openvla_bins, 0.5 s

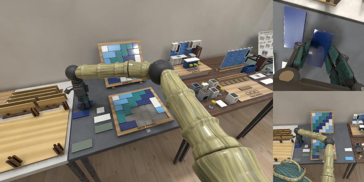R -350 77 835, 0 78 63, -25 -61 75, 47. Base. Camera 623, 0 -78 -63

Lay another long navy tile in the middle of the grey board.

197 119 111 128 125 127 86 128 128 128
